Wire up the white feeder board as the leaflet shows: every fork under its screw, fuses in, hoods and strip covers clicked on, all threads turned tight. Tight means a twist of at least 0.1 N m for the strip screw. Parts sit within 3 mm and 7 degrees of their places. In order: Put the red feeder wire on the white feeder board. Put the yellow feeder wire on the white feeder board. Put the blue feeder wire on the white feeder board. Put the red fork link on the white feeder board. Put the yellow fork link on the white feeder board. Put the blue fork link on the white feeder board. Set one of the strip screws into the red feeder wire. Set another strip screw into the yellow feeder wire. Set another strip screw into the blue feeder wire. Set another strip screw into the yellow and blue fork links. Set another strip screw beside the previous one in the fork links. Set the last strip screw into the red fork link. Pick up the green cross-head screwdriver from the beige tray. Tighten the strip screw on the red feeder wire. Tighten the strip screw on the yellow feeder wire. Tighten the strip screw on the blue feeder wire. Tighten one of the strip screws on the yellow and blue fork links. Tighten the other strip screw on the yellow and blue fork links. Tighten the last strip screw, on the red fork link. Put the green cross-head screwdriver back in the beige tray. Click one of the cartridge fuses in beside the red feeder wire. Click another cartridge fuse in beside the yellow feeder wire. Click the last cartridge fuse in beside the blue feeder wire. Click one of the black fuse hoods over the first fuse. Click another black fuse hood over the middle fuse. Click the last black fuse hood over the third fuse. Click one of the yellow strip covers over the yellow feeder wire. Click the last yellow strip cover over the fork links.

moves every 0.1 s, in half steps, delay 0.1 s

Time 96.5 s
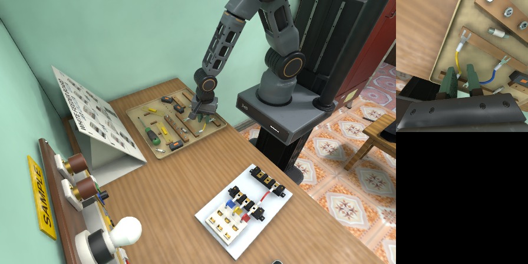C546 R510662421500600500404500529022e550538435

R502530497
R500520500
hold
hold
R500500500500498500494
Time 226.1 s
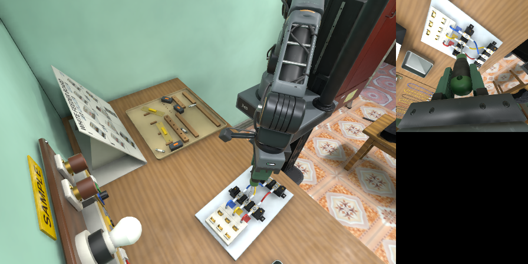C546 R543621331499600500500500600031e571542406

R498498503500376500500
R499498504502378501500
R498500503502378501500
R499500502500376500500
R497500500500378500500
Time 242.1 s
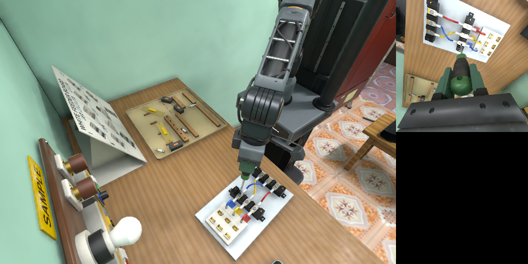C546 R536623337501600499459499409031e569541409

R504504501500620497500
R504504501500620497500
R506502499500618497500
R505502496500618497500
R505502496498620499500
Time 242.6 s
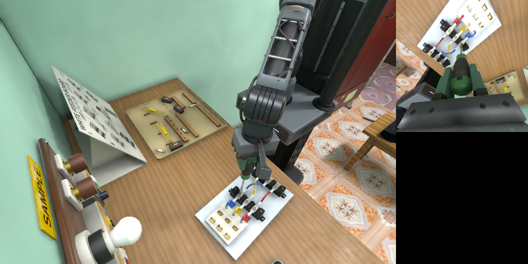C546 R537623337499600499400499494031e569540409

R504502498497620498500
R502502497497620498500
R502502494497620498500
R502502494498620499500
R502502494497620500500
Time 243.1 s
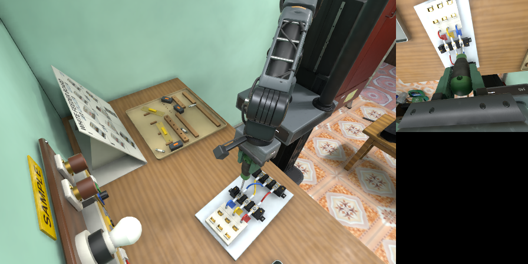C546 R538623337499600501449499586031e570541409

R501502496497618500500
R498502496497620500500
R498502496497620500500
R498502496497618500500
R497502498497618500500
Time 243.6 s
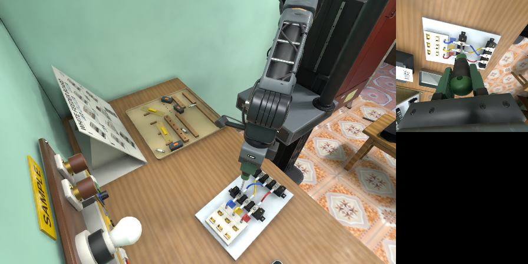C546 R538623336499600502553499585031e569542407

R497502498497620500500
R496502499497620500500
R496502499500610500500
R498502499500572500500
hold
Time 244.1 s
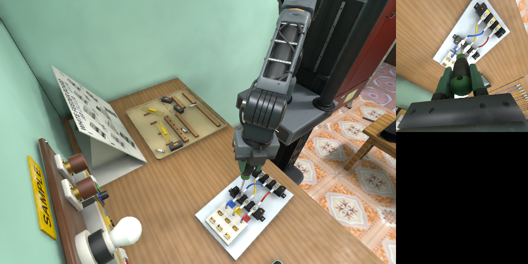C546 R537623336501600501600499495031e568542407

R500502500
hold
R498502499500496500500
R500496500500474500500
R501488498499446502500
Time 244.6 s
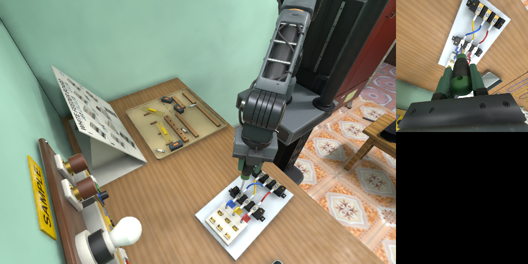C546 R537623335501600502599499483031e568542407

R503488500499414502500
R503494500500390500500
R502500501500382500500
R502500501500378500500
R503498502500378500500
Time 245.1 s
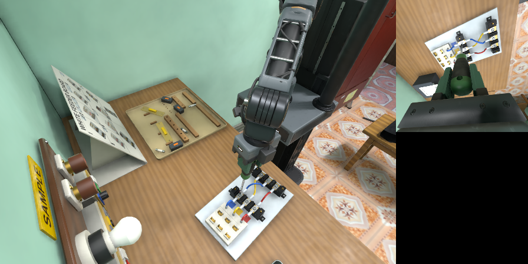C546 R537621335500600501581499558031e569541408

R503498502500378500500
R500498503500378500500
R500498503500376500500
R499500504500376500500
R499500504500378500500
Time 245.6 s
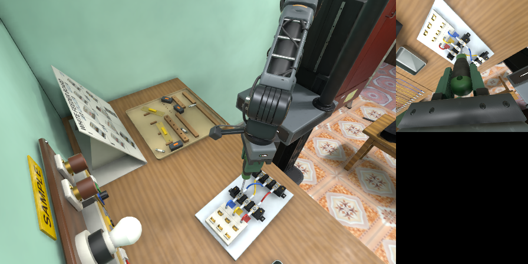C546 R538621336499600500483500598031e570541409

R498500503500380500500
R499500502500378500500
R499500502500378500500
R499498502500376500500
R496500502499378502500
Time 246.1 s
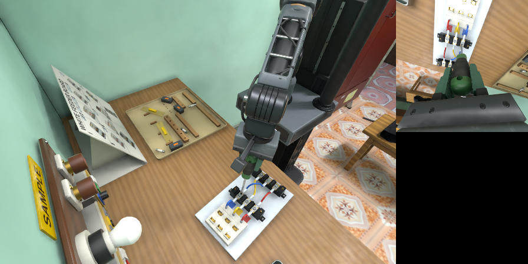C546 R538621337500600499404500528031e570540410

R496500499499376502500
R496500499500376500500
R497500500500378500500
R498500499500378500500
R498500499500386500500
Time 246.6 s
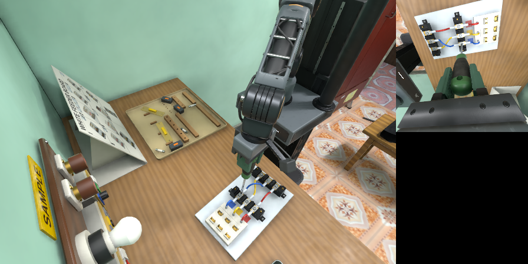C546 R537621337502600499433500425031e569540409

R498506499500426500500
R500512500499480502500
R502510501500544500500
R502508501500590500500
R502508501500612500500
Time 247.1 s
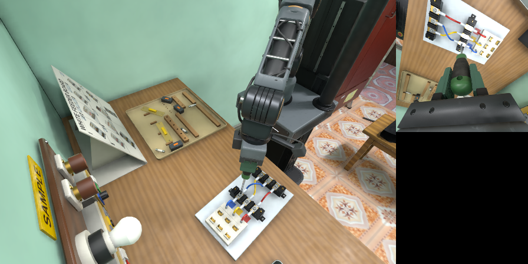C546 R537622337502600499469500405031e569541409

R502510501500618500500
R502510501501620498500
R503510500501620498500
R504510501500620500500
R504510501500620500500
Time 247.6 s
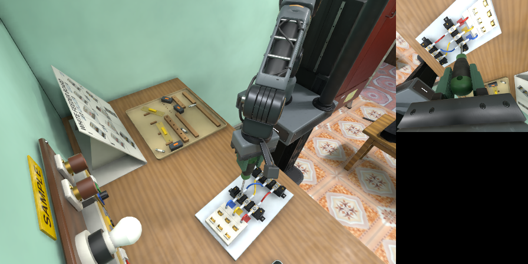C546 R537622337500600498402500478031e569540409

R504510498500620497500
R504508498500618497500
R504508498500618497500
R502508497500620497500
R502508497500620497500
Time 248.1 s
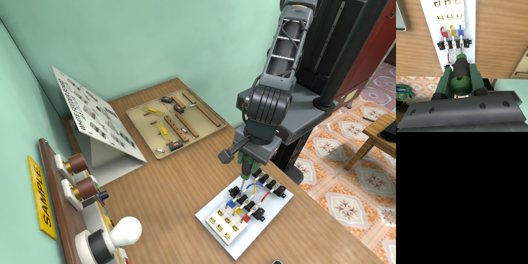C546 R538622337498600499434499576031e570540409

R504508495498620499500
R502508497498618499500
R501508496497620498500
R498508496497620498500
R498508496497620498500
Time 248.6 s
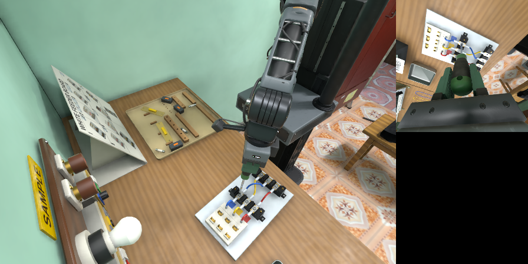C546 R538622336498600502535499594031e570541408

R498508496497620498500
R498508496497620500500
R500508497497620500500
R497506500499612502500
R497506500499572502500
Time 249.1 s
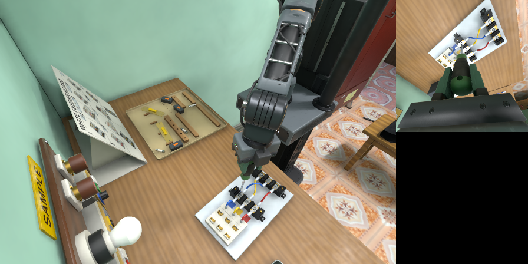C546 R537623335501600502599499514031e569542407

R498504499500528500500
hold
hold
R500496500499476502500
R503490500499446502500
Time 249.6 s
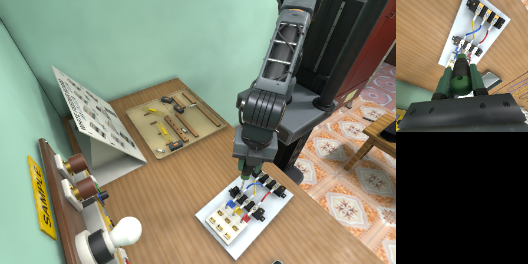C546 R537623335501600502598499482031e568542407

R503490500500414500500
R503496500500392500500
R503500500500380500500
R503498502500378500500
R503498502500378500500
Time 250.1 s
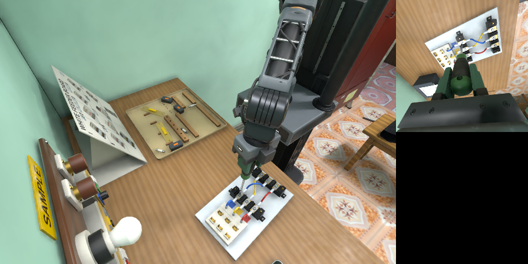C546 R538621335500600501581499558031e569541408

R500500503500378500500
R500500503500376500500
R499498504500378500500
R499498504500378500500
R500500503500378500500
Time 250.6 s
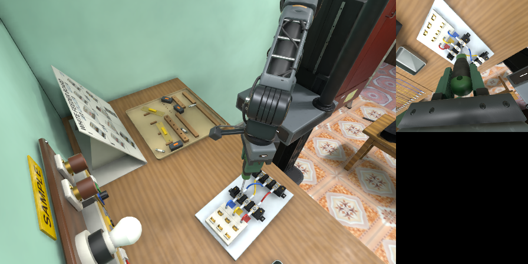C546 R538621336499600500483500599031e570540409

R499500502500378500500
R499500502500376500500
R498500503500376500500
R498500503500378500500
R497498500500378500500
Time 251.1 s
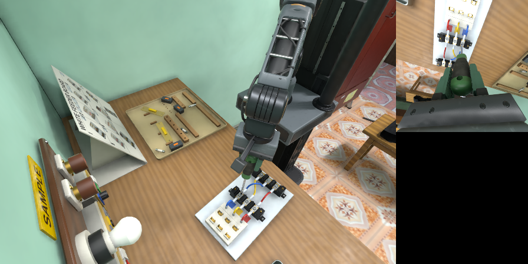C546 R538621337500600499404500527031e570540410

R496498499499376502500
R496500499499378502500
R497500500500378500500
R498500499500378500500
R497500498500386500500
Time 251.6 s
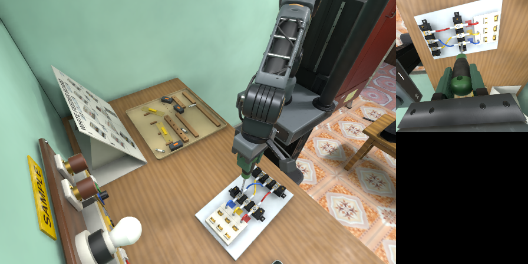C546 R537621337501600499434500425031e569540409

R498508499500426500500
R500514500500480500500
R502510501500542500500
R503504502500590500500
R503504502500614500500
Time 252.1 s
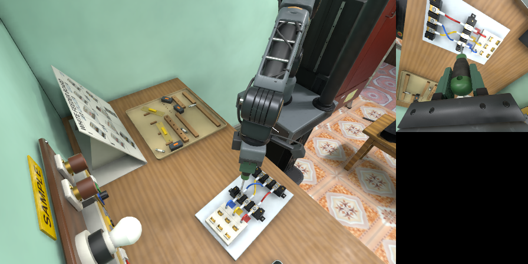C546 R537623336501600499469500405031e569541409

R503506502500618497500
R504506501500620497500
R504504501500620497500
R506504499500618497500
R504504498500618497500
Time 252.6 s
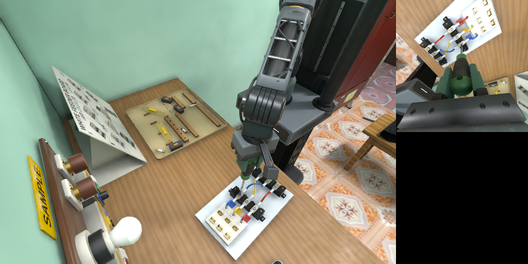C546 R537623337499600499402499479031e569540409

R504504498500618497500
R504504498498618499500
R505504496498620499500
R504504495498620499500
R501504496497618498500
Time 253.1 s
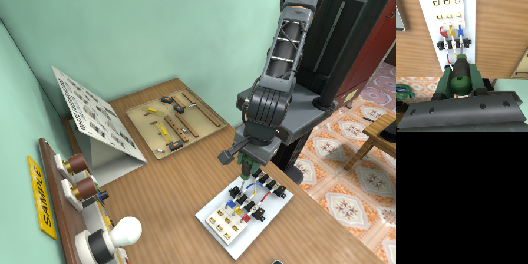C546 R538623337498600500435499576031e570541409

R501502496497618498500
R501502496497618498500
R499504494498620499500
R499504494497618500500
R498504496497620500500
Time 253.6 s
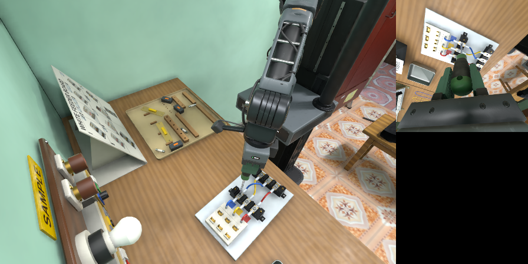C546 R538623336499600502535499594031e569542407

R498504496497620500500
R497502498497618500500
R497502498497618500500
R497504498497612500500
R498502499499572502500
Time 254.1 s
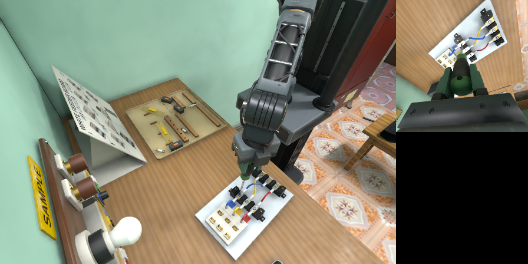C546 R537623336501600502599499514031e569542407

hold
hold
hold
R498496499497476500500
R501488498497446500500
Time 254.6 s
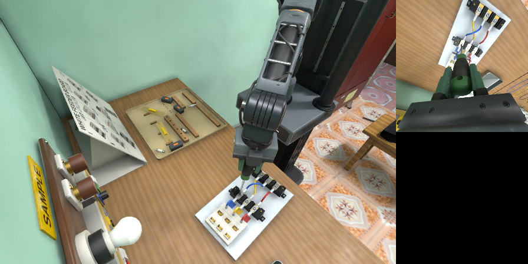C546 R537623336501600502598499483031e568542407

R501488498499414502500
R503494500499390502500
R503500500500380500500
R503500502500378500500
R503498502500378500500
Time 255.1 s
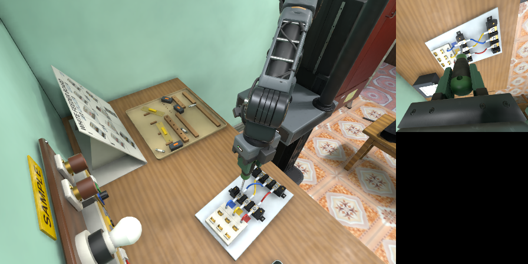C546 R538622335500600501581500559031e569541408

R502498504500378500500
R500500503500378500500
R500500503502378501500
R500500503502378501500
R500498503500378500500
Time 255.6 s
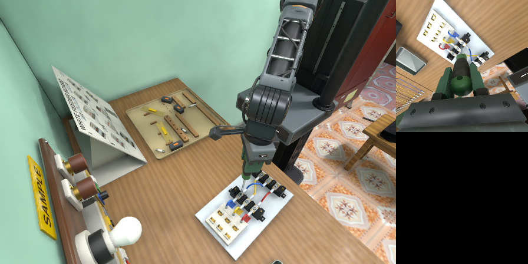C546 R538622336499600500483500599031e570541409

R498498503500378500500
R498500503500376500500
R498500503500376500500
R496500502500378500500
R497500500500378500500
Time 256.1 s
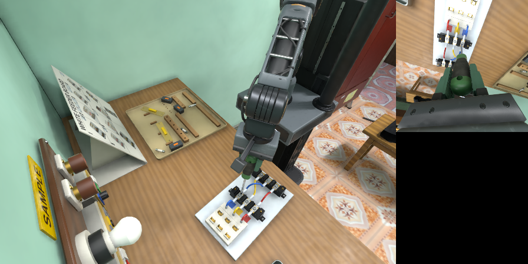C546 R538621337500600499404500528031e570540410

R497500500500378500500
R497500500500378500500
R496498499499376502500
R497498498499376502500
R497500498500384500500
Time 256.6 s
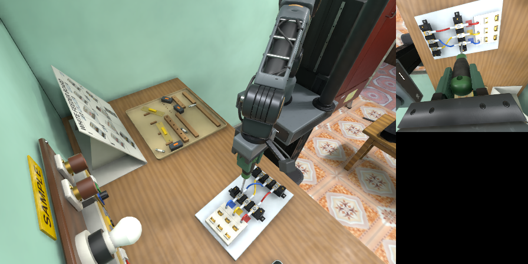C546 R537622337502600499433500426031e569540409

R498508499500428500500
R500514500500482500500
R502510501500542500500
R503504502500590500500
R503504502500612500500
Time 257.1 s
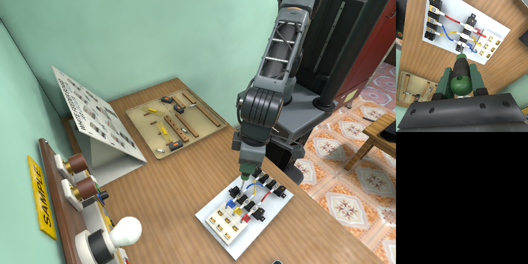C546 R537623336501600499469500405031e568541408

R503504502501616498500
R504504501500618497500
R504504501500620497500
R506504499500618497500
R504504498500620497500
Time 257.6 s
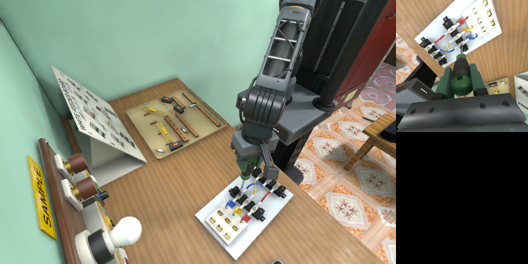C546 R537623337499600498402499479031e569540409

R504504498500620497500
R504504498498620499500
R505504496498618499500
R504504495497620498500
R501504496497620498500
